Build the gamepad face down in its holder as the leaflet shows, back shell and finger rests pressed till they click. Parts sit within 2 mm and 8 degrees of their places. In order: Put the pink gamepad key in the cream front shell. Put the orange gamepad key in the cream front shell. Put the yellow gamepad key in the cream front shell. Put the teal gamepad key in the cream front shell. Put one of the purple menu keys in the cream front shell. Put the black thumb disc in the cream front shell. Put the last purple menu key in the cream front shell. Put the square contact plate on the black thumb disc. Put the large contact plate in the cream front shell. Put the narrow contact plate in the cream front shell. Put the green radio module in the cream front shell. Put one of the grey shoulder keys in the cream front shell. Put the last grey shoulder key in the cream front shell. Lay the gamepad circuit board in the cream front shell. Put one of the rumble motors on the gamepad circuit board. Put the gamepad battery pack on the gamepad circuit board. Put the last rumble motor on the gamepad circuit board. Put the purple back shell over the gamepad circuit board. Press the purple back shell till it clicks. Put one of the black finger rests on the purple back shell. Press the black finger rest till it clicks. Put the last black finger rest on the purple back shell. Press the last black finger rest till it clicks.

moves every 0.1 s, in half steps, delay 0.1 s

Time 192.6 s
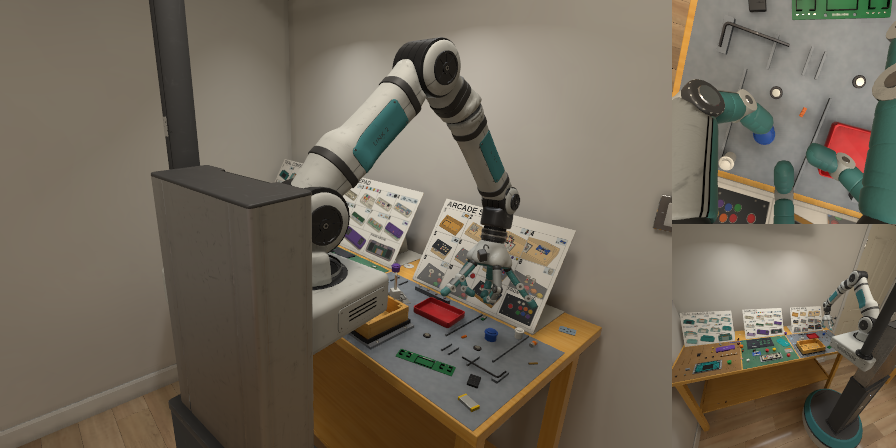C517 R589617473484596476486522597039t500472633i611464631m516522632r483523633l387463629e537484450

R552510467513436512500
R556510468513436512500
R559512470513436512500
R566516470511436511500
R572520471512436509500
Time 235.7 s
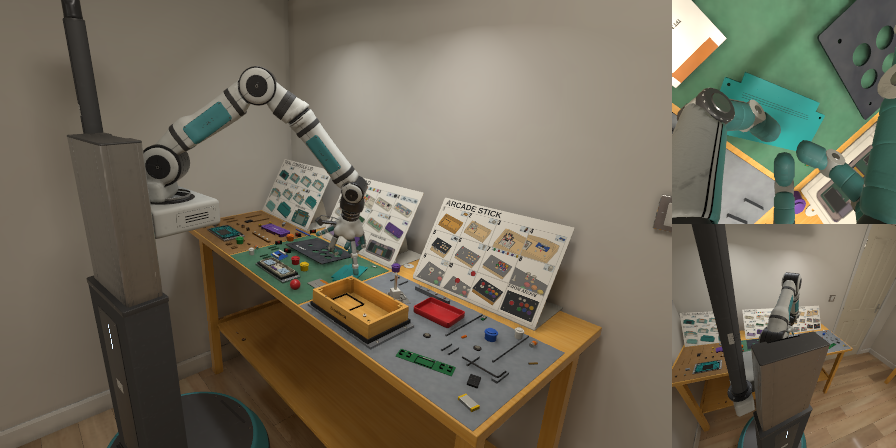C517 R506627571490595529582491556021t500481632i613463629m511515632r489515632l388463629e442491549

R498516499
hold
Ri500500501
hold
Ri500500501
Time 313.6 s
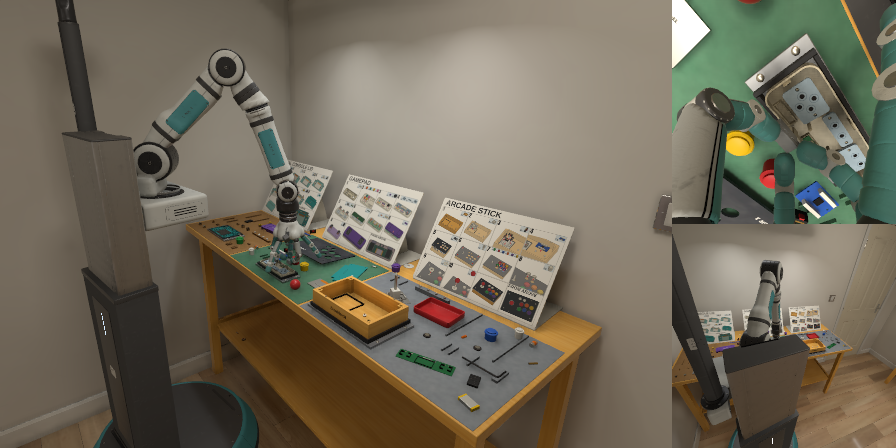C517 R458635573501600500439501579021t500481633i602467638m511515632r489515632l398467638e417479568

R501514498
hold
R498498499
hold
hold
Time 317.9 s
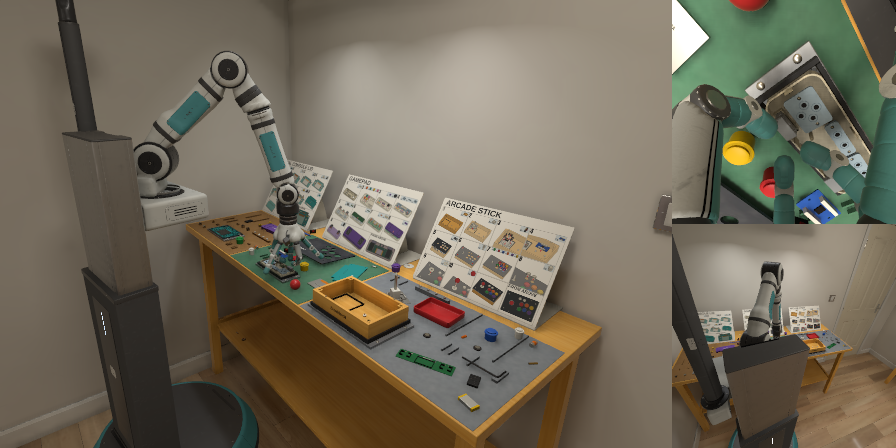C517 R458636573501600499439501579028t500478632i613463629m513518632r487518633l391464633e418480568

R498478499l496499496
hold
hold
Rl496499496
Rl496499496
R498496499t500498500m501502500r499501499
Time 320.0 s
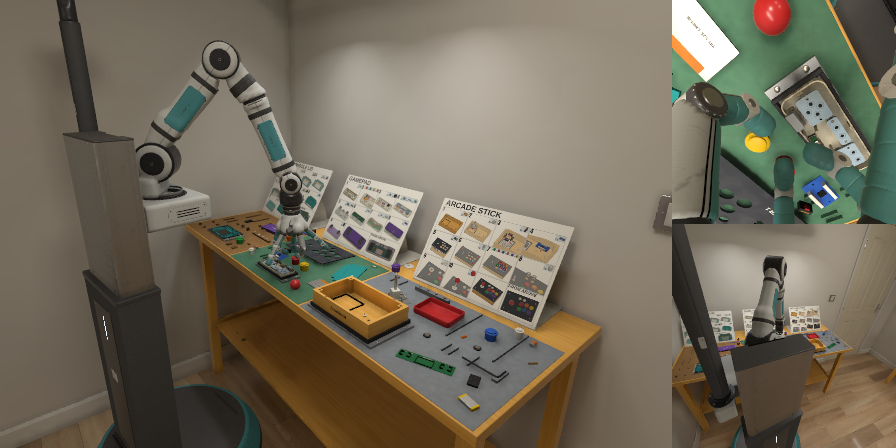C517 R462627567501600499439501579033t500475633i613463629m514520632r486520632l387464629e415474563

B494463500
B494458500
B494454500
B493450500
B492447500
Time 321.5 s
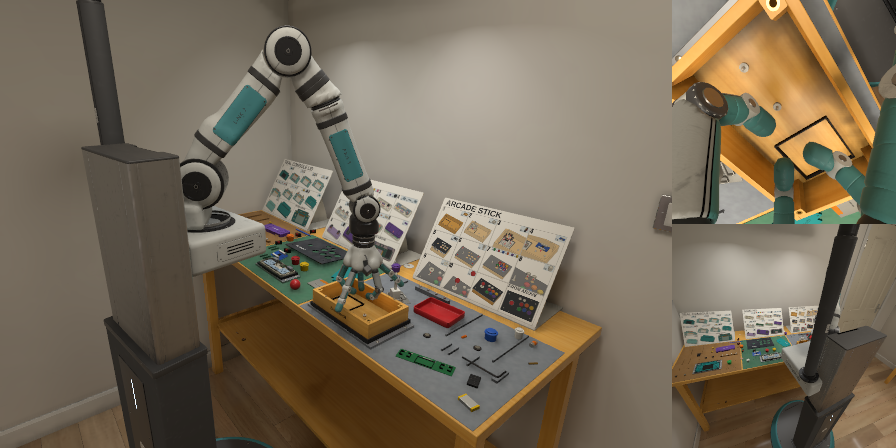C517 R518627496501600499439501579033t500475633i613463629m514520632r486520632l387464629e469474493

B492443500
B492446500
B493450500
B493454500
B494458500
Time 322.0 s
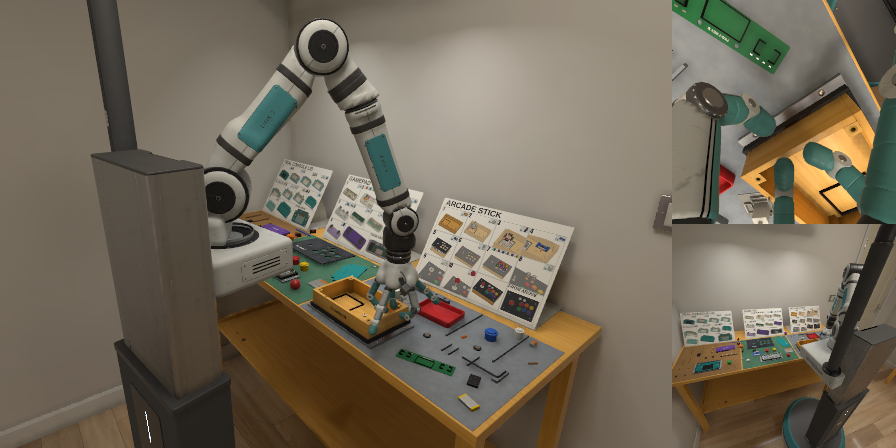C517 R536627472501600499439501579033t500475633i613463629m514520632r486520632l387464629e488474468

B495463500
B496468500
B496473500
B497479500
B497485500
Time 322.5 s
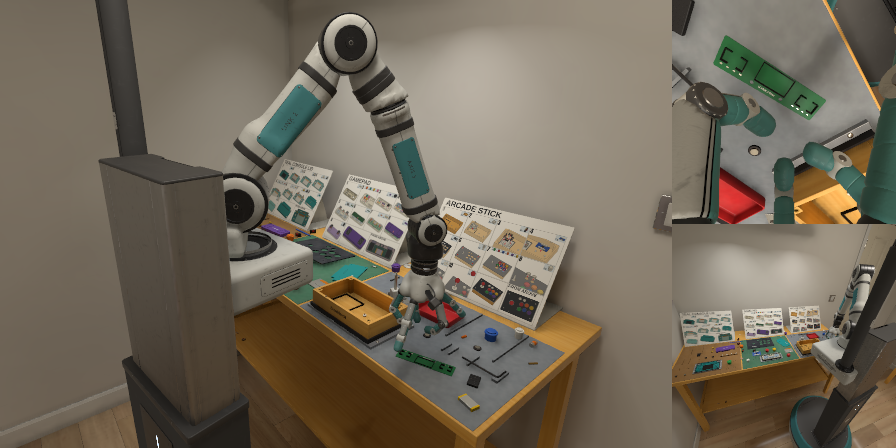C517 R547627457501600499439501579033t500475633i613463629m514520632r486520632l387464629e500474453

B498491500
hold
hold
R497498501500502500500
R498494499500510500500
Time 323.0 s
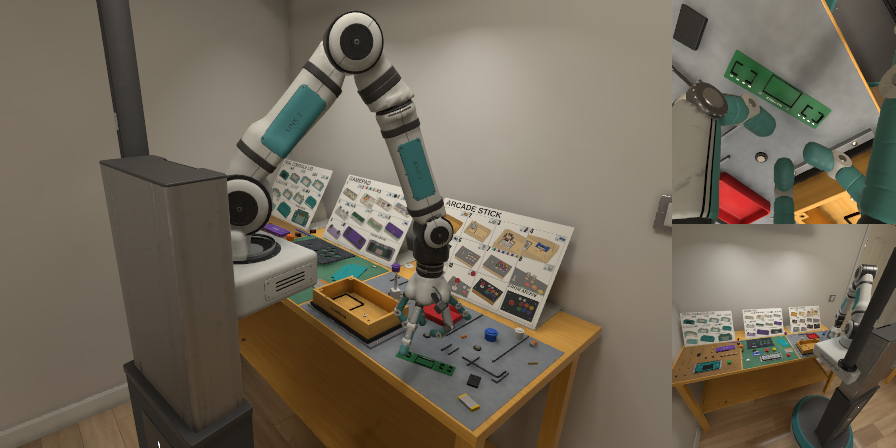C517 R549627455501600499439501579033t500475633i613463629m514520632r486520632l387464629e502474449

R500492496500522500500
R498492495500536500500
R497496497500546500500
R497500497501556498500
R497502497503562499500
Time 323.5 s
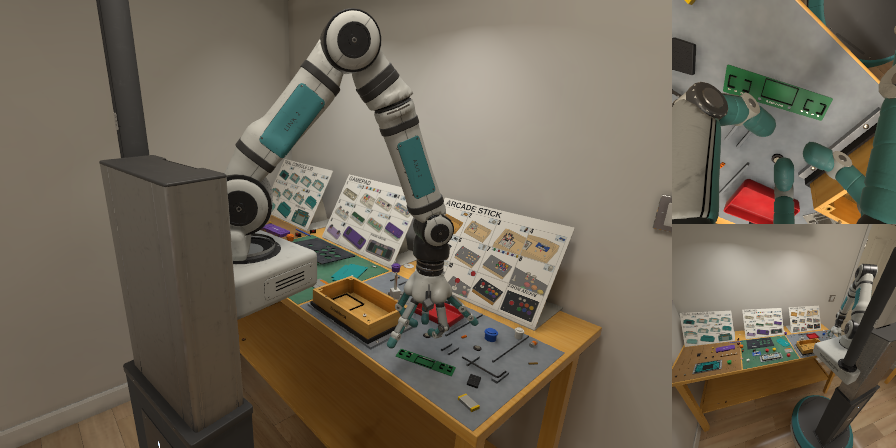C517 R549626454500600499466501594033t500475633i613463629m515520632r486520632l387464629e501473449

R498502495502564501500
R498504495500566500500
R499506497500564500500
R499510497500558500500
R497512497500550500500
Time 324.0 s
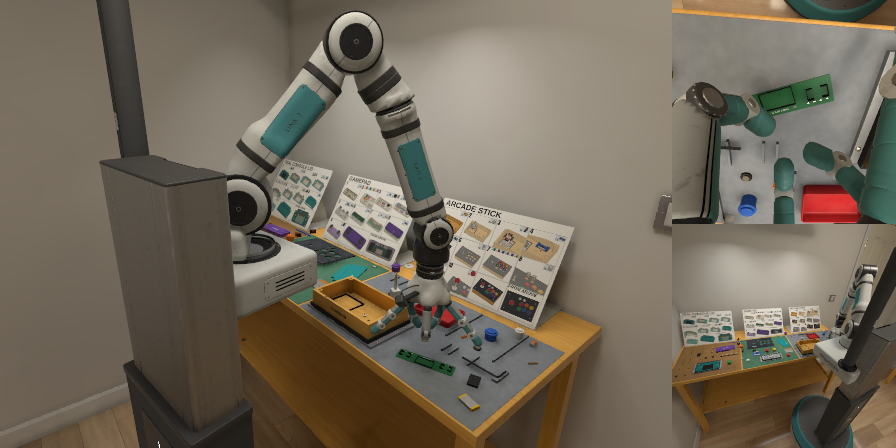C517 R549628454500600500526500597033t500475633i613463629m515520632r486520632l387464629e502474448

R497514497500540500500
R497518497502528501500
R499522497500516500500
R498514499500508500500
hold
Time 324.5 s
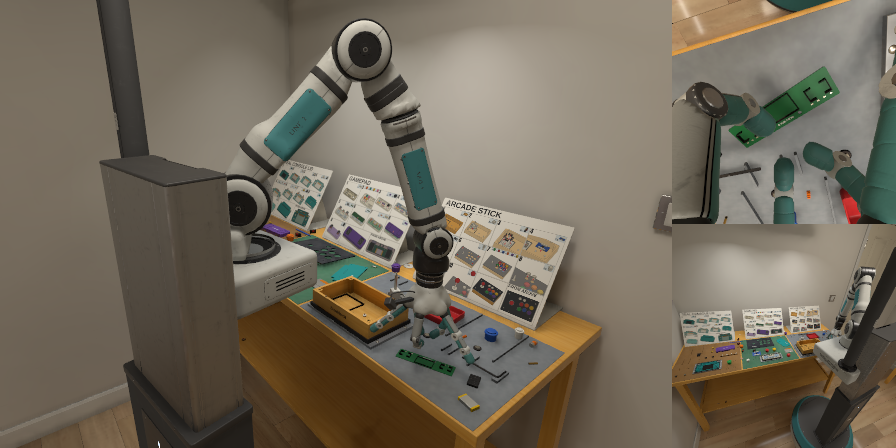C517 R549632453500600500552500586033t500475633i613463629m515520632r486520632l387464629e506477449

hold
R501514498
R501530498
R501538498
R498540499
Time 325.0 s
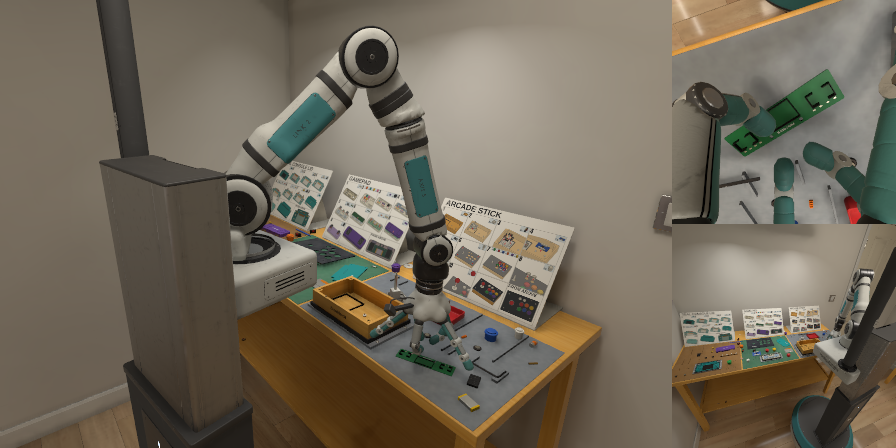C517 R549637453500600500553500585033t500475633i613463629m515520632r486520632l387464629e509480449

R498536499501498498500
R498528499
R499520497
R498512499
R498506499
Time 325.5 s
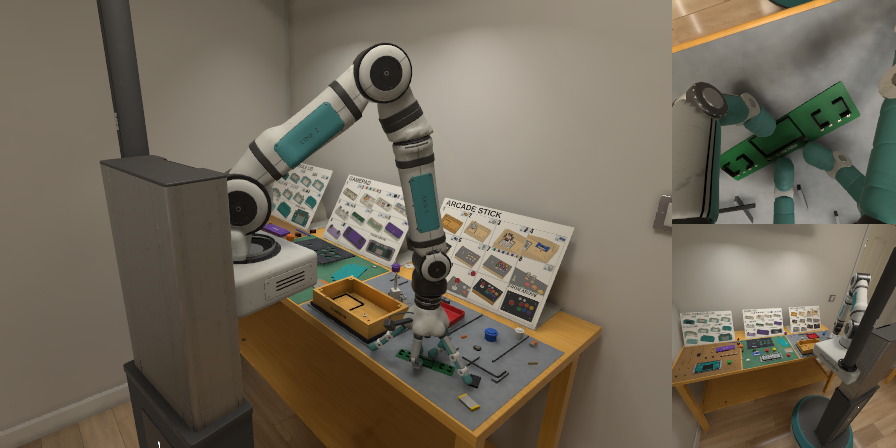C517 R549646453500600500552500585033t500475633i613463629m515520632r486520632l387464629e516486449

R498504499
hold
hold
Rt500502500m499499500r501499500
Rt500505500m497496500r503496500
hold
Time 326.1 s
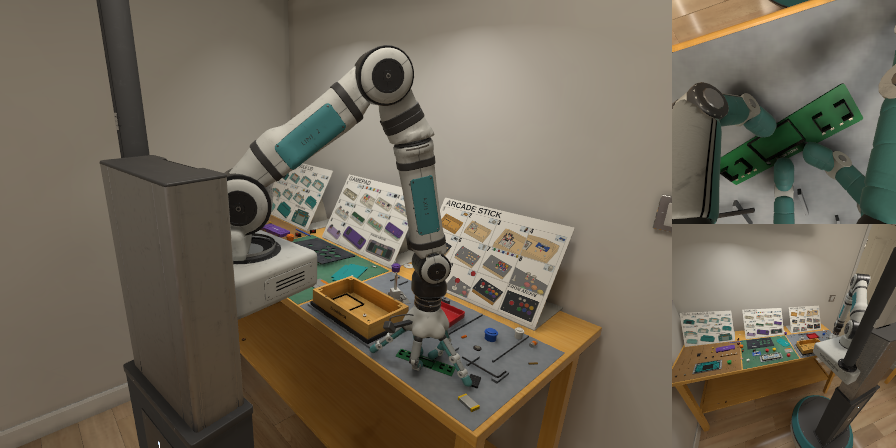C517 R549647453500600500552500585032t500476633i613463629m514520632r486520632l387464629e517487449

Rt500505500m497496500r503496500
Rt500504500m497496500r503496500
Rt500501499m499499499r500499499l501500501
Rt500502497i497501503m499497497r501498497l505501505
R498496499i495502505l506502505
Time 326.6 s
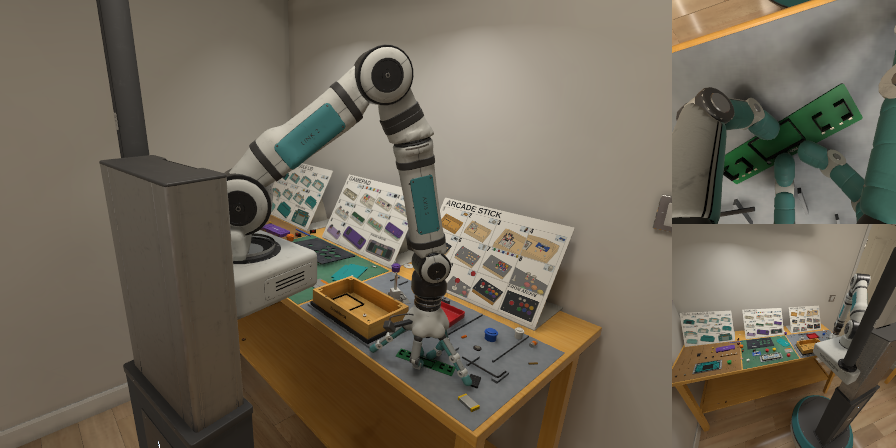C517 R549646453500600500552500585024t500480633i613463629m511517633r488517633l387464629e516487449

R498490499t500504498i494502505m499496498r501496498l506502505
R498484499i495502504m499497499r501497499l506502505
R498482499i496501503l506502505
R498478499i495502504r501497499l506502505
R498476499i494502504l504501502
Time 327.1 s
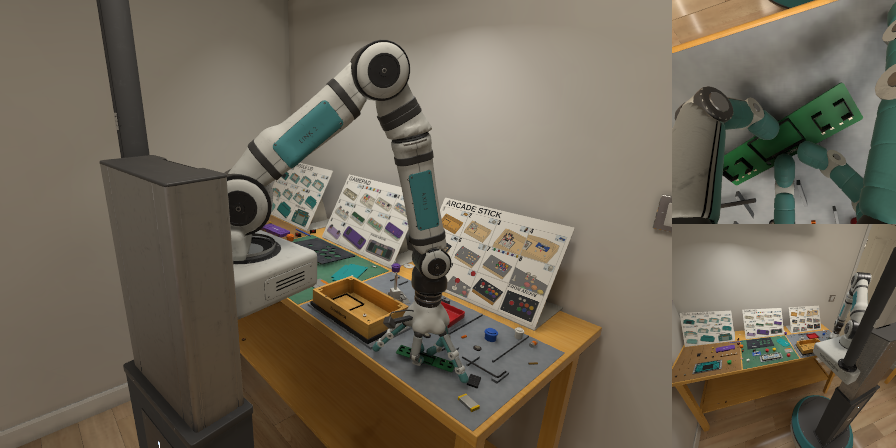C517 R549643453500600500552500585024t500480633i605466636m511516633r489516632l396466637e515485449

R498478499l501500500
R498482499
R498488499i497501502m499496498l503501502
hold
hold
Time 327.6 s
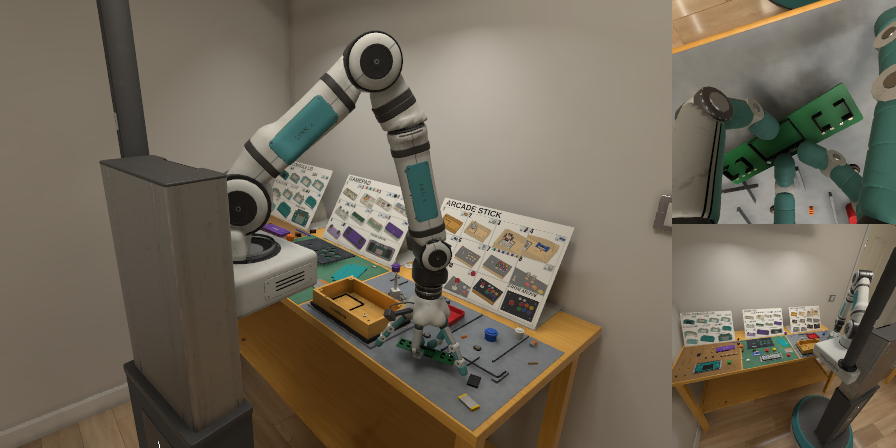C517 R549639453500600500552500585024t500480633i599468640m511516633r489516633l400467639e511482449

hold
R497482501
R495462507500502500500
R490444524m500496499r500496499
R484436545500502500500
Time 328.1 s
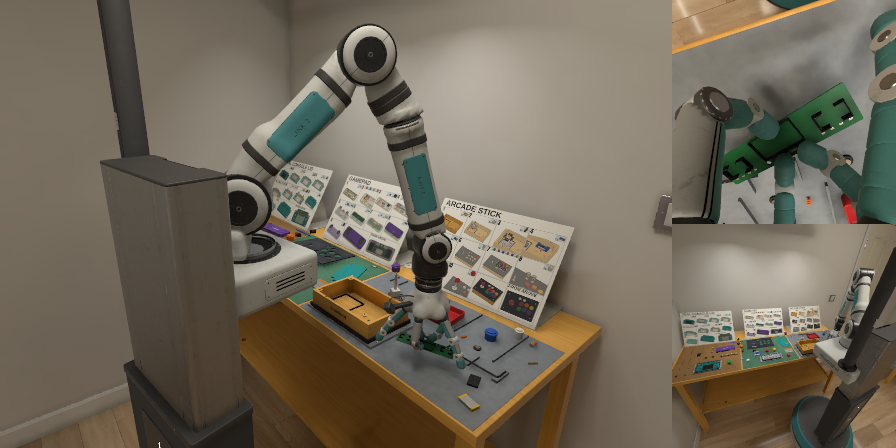C517 R548634454500600500553500585024t500479633i597469641m511516633r489516633l403468641e508479449

R474442569500504500500
R465454587500504500500
R459466598499504502500
R456476599499506502500
R454484598502508501500
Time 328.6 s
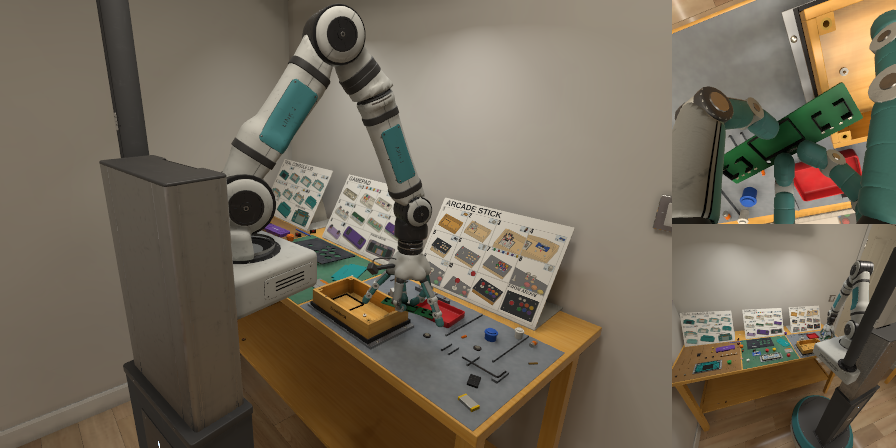C517 R540621476500600499556501583024t500479634i597469641m511516633r489516633l403468641e494470458

R452490599502508501500
R448494598502506501500
R444498596502506501500
R441500593501508503500
R439502592501510503500
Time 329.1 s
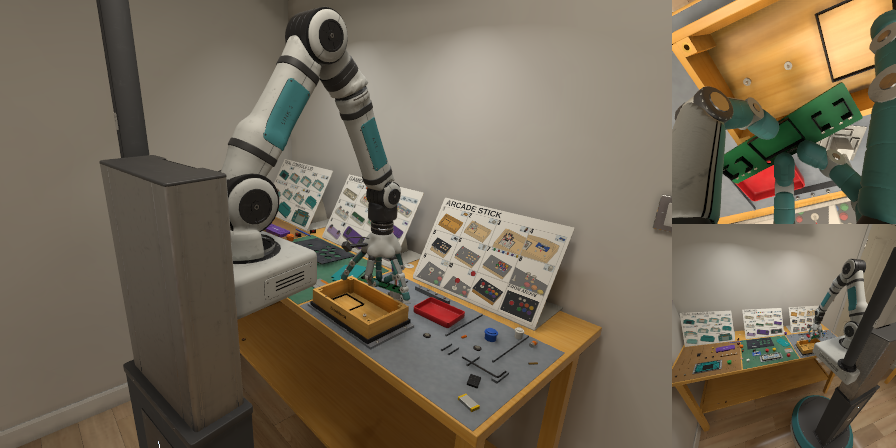C517 R526619503500600499561501579024t500479634i597469641m511516633r489516633l403468641e486469470

R437504591502508501500
R434506588500508500500
R431508585499508502500
R430508584501508503500
R429510581502508501500
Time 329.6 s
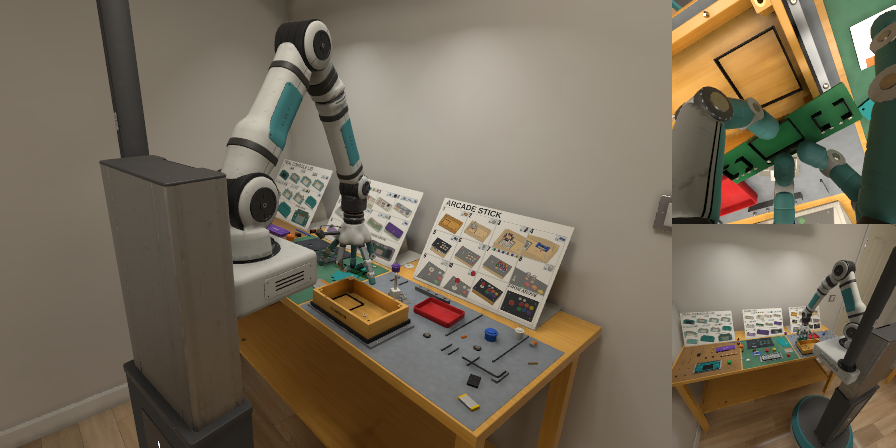C517 R508621528500600497568502574024t500479634i597469641m511516633r489516633l403468641e479472483

R425510580502508501500
R424510577502508501500
R423512574501508503500
R420514571501506503500
R416514570502506501500
